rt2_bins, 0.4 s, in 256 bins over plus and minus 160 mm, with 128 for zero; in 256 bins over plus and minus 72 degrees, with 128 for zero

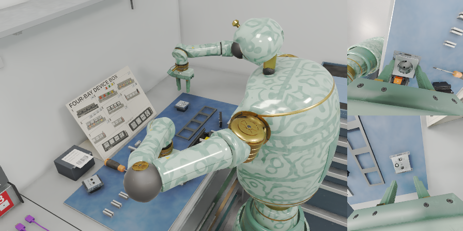R 600 -315 117, 0 -1 -100, 100 -2 0, 44. L 349 263 115, 0 0 -100, 100 5 0, 54. Base. Camera -121 884 904, 46 -69 -56, -86 -51 -8

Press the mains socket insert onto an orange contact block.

0 128 128 128 128 128 128 154 130 94 137 128 128 179 153 128 128 128
